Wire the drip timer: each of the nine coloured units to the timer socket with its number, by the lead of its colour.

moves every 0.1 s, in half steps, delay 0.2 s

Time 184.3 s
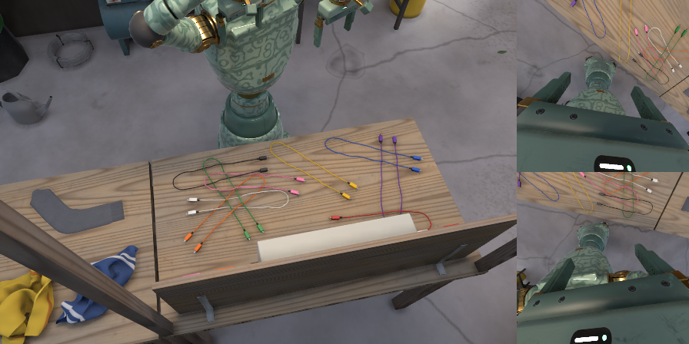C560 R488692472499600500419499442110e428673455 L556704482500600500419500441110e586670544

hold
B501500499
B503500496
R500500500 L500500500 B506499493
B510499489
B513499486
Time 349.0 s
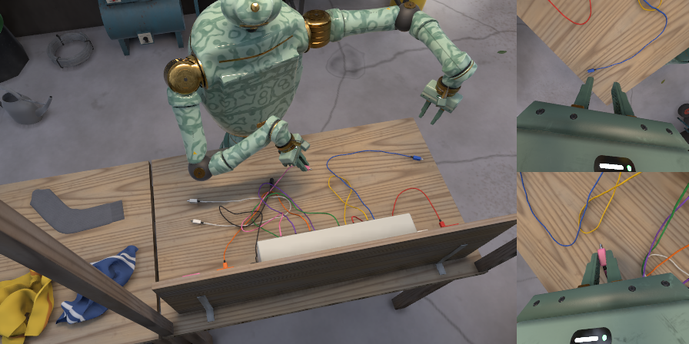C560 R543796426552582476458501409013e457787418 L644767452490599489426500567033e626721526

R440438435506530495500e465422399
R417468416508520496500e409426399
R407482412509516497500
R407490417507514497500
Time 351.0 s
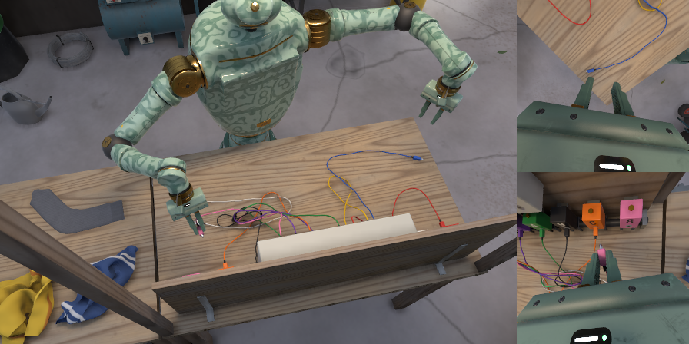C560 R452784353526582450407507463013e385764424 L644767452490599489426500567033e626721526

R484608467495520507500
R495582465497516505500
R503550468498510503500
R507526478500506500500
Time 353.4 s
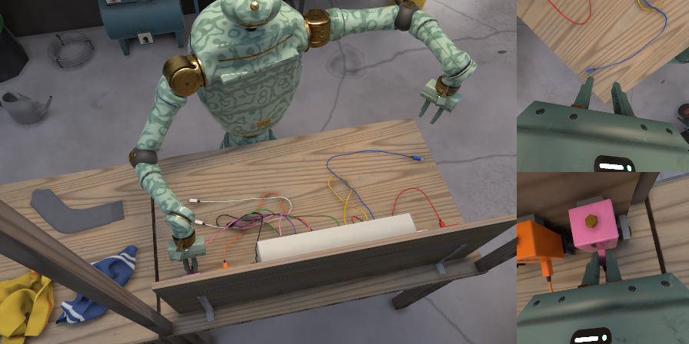C560 R447811330510583445402499481013e402778420 L644767453490599489426500567033e626721526

R499498504
R501498506
hold
R502498504
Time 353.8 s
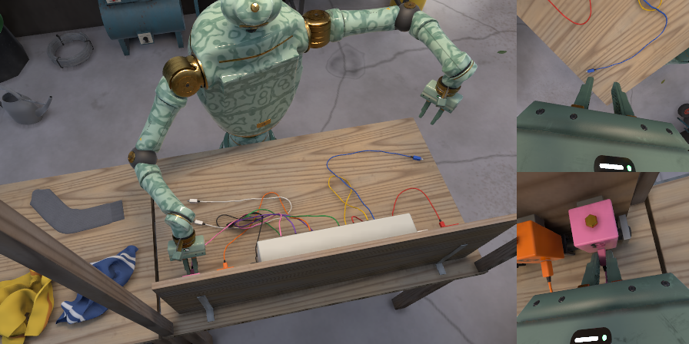C560 R447811330511582444402500481013e401778421 L644767452490599489426500567033e626721526

hold
hold
R502498504500498500515
hold
hold
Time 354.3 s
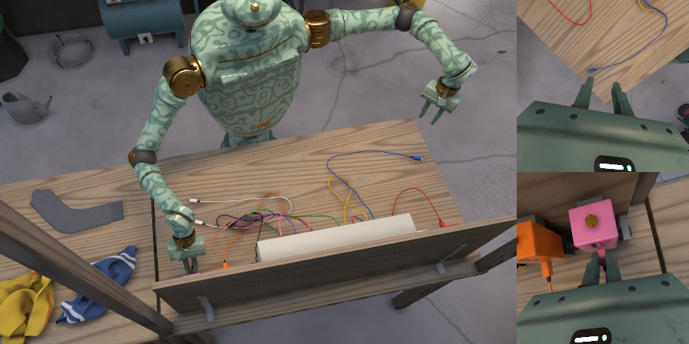C560 R447811330511582443402500481013e401778421 L644767452490599489426500567033e626721526

hold
R497492508
R495478518
R491454530501498498500 L506500495498492499500
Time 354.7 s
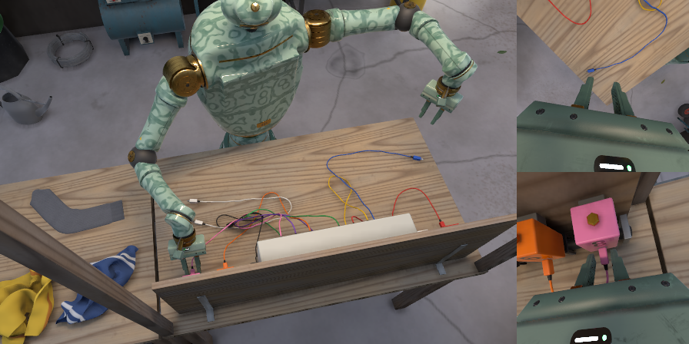C560 R448811331511582444402500480028e400778421 L644767452490599489426500567033e626721526

R488430543501494498500 L518502481494478498500
R487412540502486501500 L534508465491460496500
R488396528502476501500 L546518454487444494500
R485388521503466499506e452430489 L554530450485436494500
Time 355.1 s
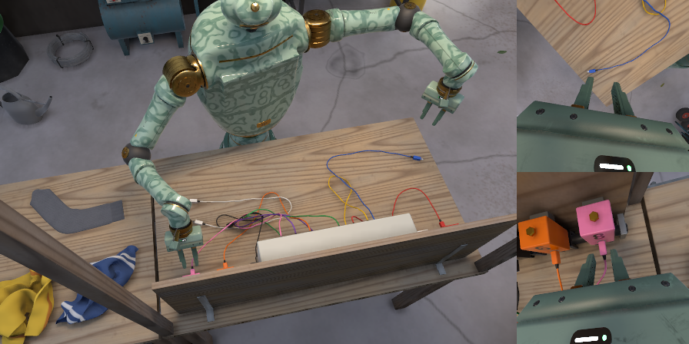C560 R446800338513582444403500477028e392772423 L647767449492599486419502558033e626721524

R480386525504462501500e452426492 L556540453485434494500
R468396536504460501500e451432508 L549552468485432497500
R454414553504458501500e453454531 L536560486485432497500
R444438571503456499500e465494551 L524564504483432496500
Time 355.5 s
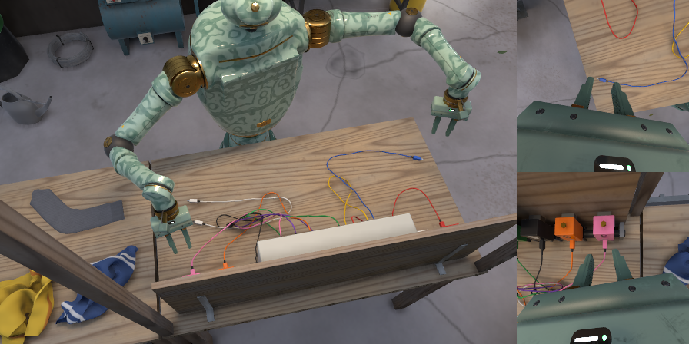C560 R442777344525583450411499454034e382757422 L658775439505597476402509515033e627723519

R434464583503458499500e479524563 L511568520481432496500
R426484590504460501500e484534569 L502570528481432496500
R422498592503460502500e488534571 L496570534481434496500
R432504582503462502500e489522563 L492566533481434496500
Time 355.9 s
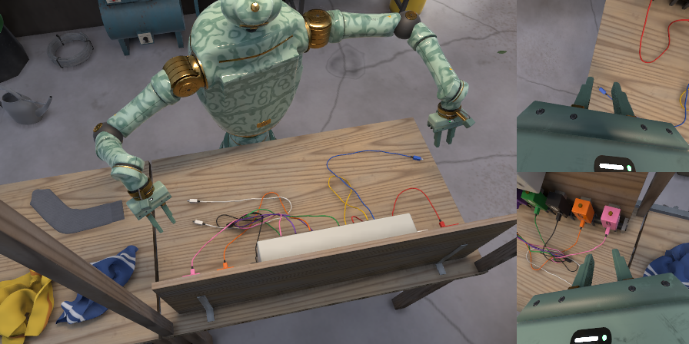C560 R431766357537583460426500432034e377758431 L662787440519594471405510470033e627726523

R445508566503466502500e491512549 L489564531480434494500
R463508543503476502500 L488562528481434492500
R482506519 L486566527480434491500
R495502504502496501500 L491560520484444491500
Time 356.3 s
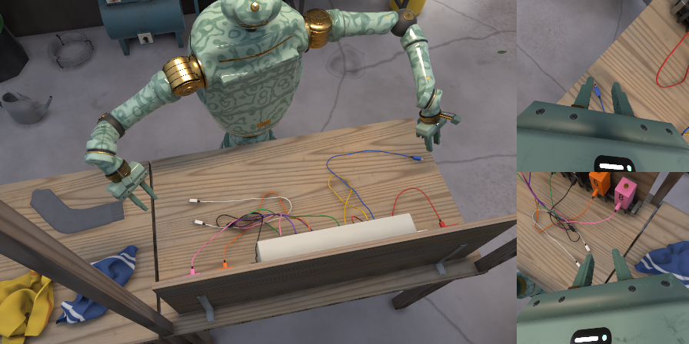C560 R416767375546585473449500414034e375764446 L660804448540588473436506424033e626730528

L494550513490460493500e502514472
L497536508495474494500
L499520504498486496500
L499508502500494500500
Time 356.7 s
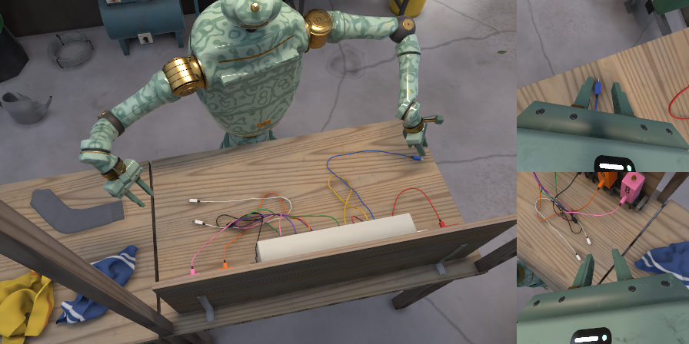C560 R415767376546585475452500412034e374763446 L659815451553583482467500406033e626734523

L498502499
hold
hold
hold
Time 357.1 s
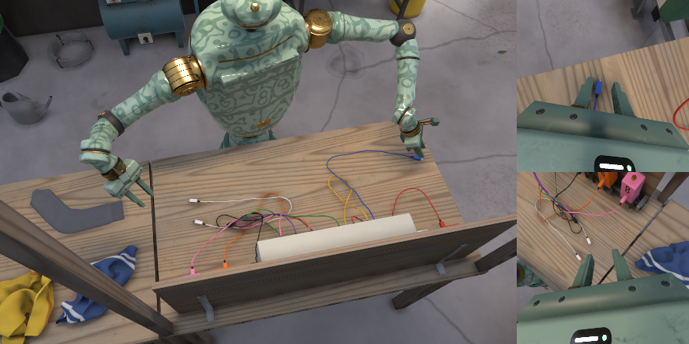C560 R415767376546585475452500412034e374763446 L658817452555582484471500404033e626735522

hold
L499532504498500499494
L500560507
L500560507
L499540502
L499524502
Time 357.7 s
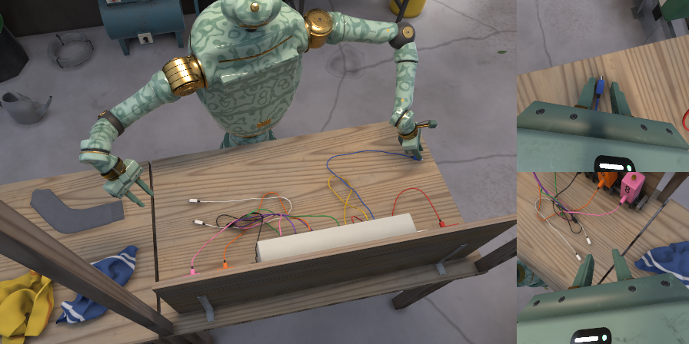C560 R415767376546585475452500412034e374763446 L659825453555582483471500404027e626739520

L497512501
L500504500
hold
L502500501499500502472
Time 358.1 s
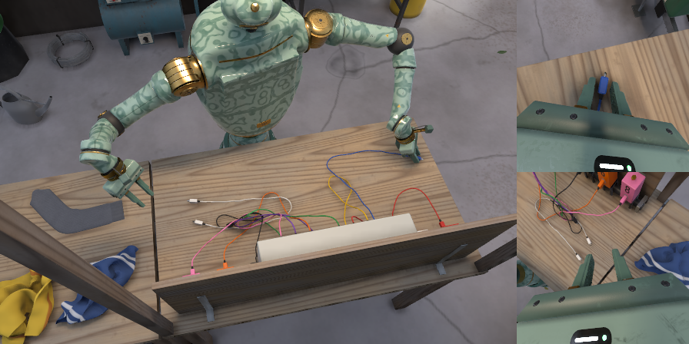C560 R415767376546585475452500412034e374763446 L658830453555582483471500404028e625740518

hold
L501500498500500500500
hold
L500500500
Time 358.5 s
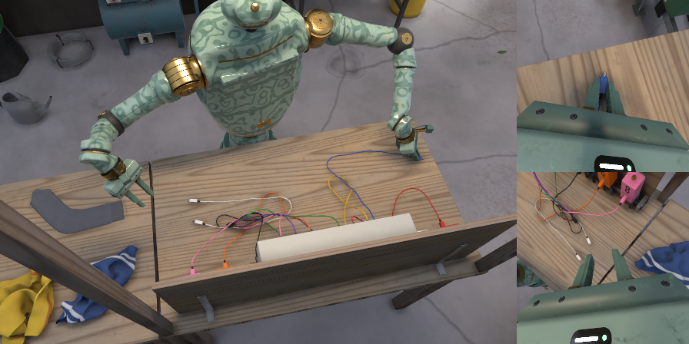C560 R415767376546585475452500412034e374763446 L658830453555582483471500404012e625740518

hold
hold
L491480503
L481456504
L468426497500506500500
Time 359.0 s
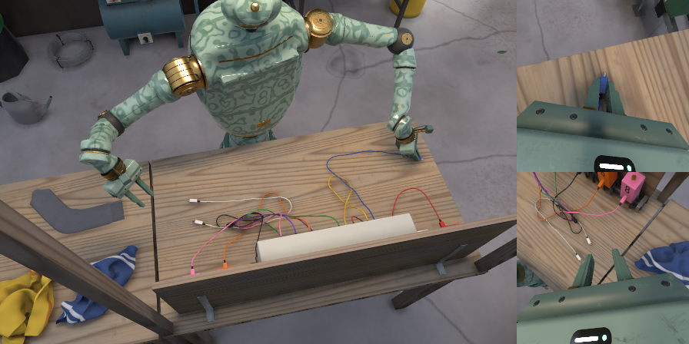C560 R415767376546585475452500412034e374763446 L658829453555582483471500404012e625740519

L459406489500512500500
L449398472500518500500
L440400457500522500500e502470504
L429410444500526500500
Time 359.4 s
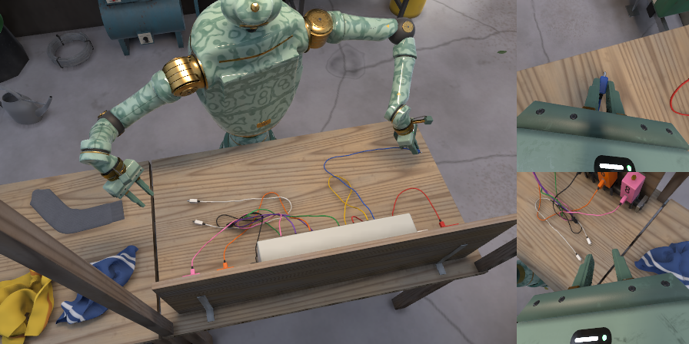C560 R415767376546585475452500412034e374763446 L649811450553582479464499407012e626733526

L422420437500528500500
L415434432500526500500
L410442429500526500500
L409452428500524500500e501486428
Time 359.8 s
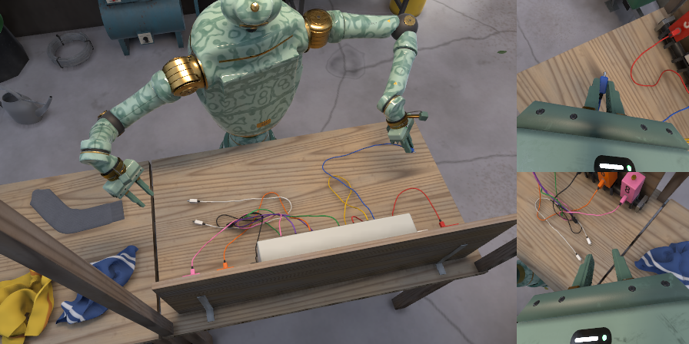C560 R415767376546585475452500412034e374763446 L635795439549582470449499414012e626730524

L405458426500524500500
L405462426500524500500
L405464426500524500500
L404464425500524500500
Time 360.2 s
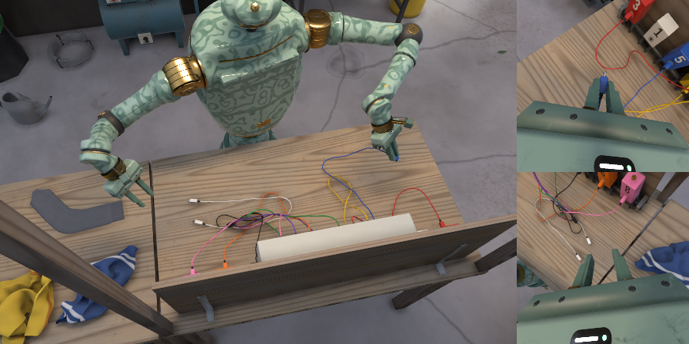C560 R415767376546585475452500412034e374763446 L616785424543582462434500425012e626727509

L403468426500524500500e473482409
L403470426499524502500e468480413
L404470425499524502500
L402472423499524502500
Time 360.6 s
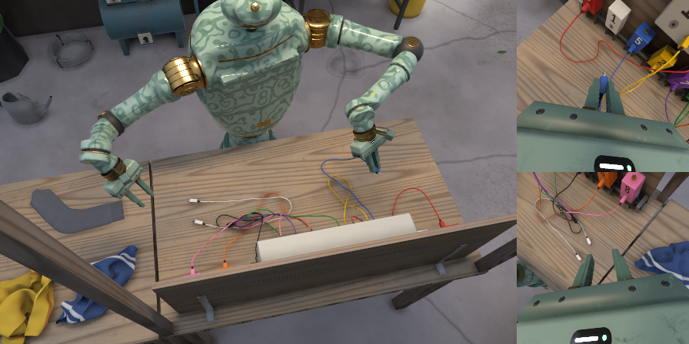C560 R415767376546585475452500412034e374763446 L593777406535582454420500439012e620723485

L402474423500524500500
L402478423500524500500
L401482425499526502500
L402488423497526501500
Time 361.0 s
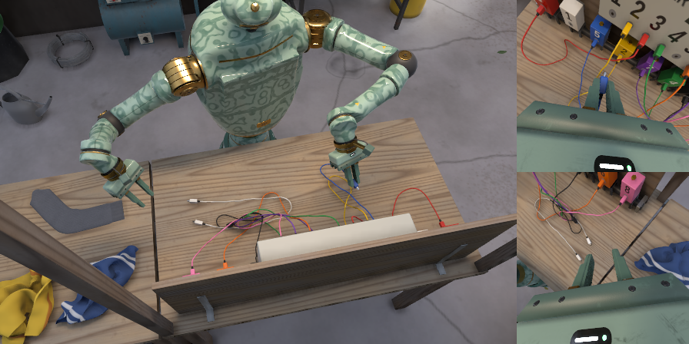C560 R415767376546585475452500412034e374763446 L572772389526582450411500454012e609721467

L407500424497526501500
L423522421497526501500
L448542421498524499500
L476544435498516499500
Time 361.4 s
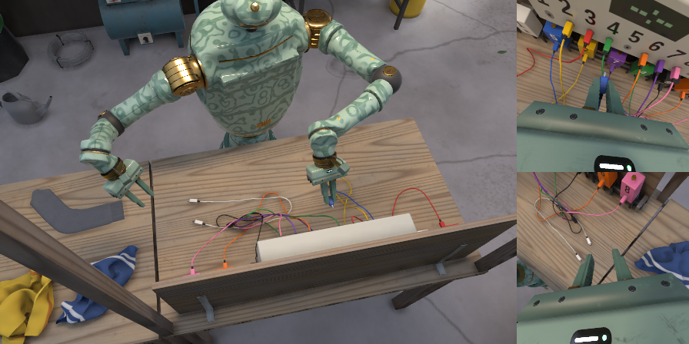C560 R415767376546585475452500412034e374763446 L552773372516582445404500472012e595725453

L498532457497510501500
L506518477
L506508487
L503504495500500500500
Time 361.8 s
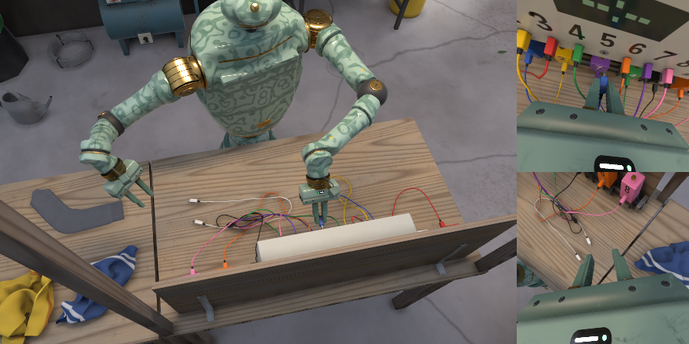C560 R415767376546585475452500412034e374763446 L549780362511582444402500480012e588730449

hold
L502500501
hold
hold
hold
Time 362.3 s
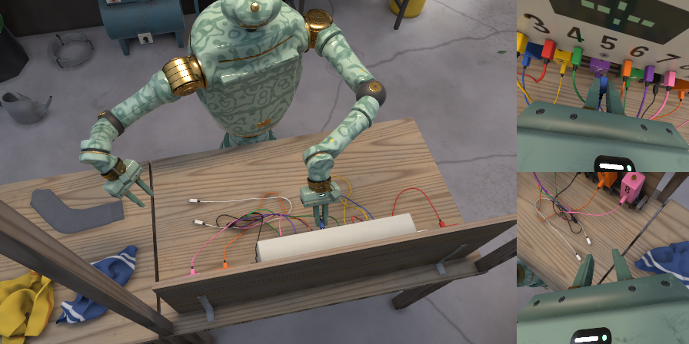C560 R415767376546585475452500412034e374763446 L549781361511582444402500480012e588731449

L507498490
L514496480
L516498477
L516498477
L510500478
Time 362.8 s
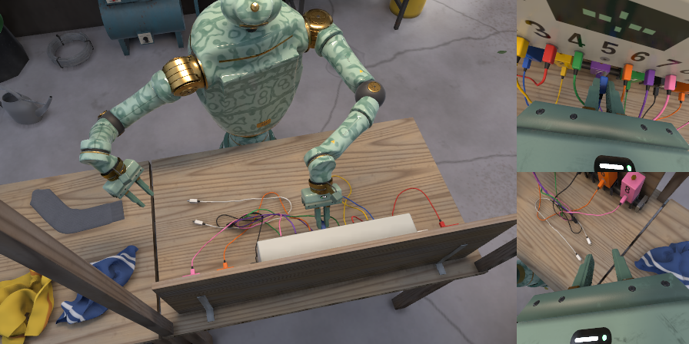C560 R415767376546585475452500412034e374763446 L551780358511582444402500480012e586731448

L506502480
L504502481
L505498479
L509498477
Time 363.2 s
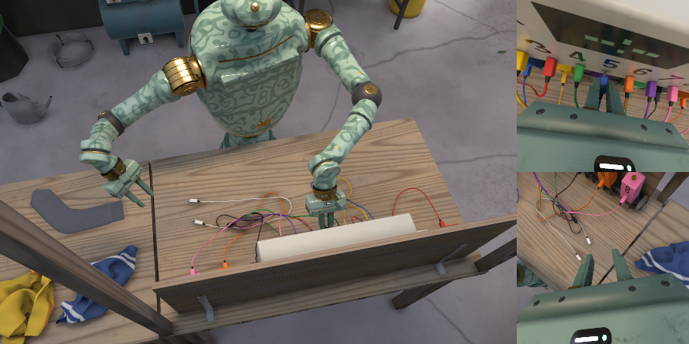C560 R415767376546585475452500412034e374763446 L553781354511582444402500480012e583732447

L510498475
L508498481
hold
L505498493
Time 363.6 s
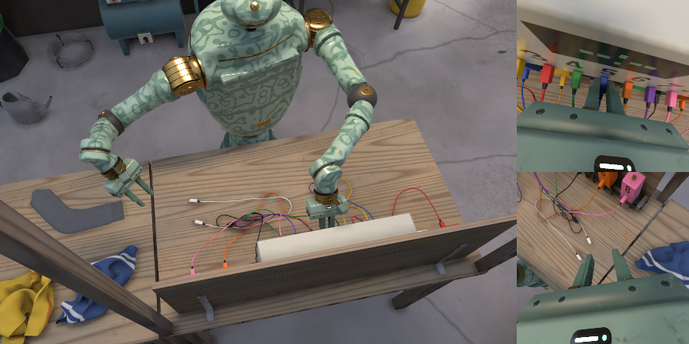C560 R415767377546585475452500412034e374763446 L553781352510583445402500481012e580732445

L502498504
L501498506
hold
L502498504
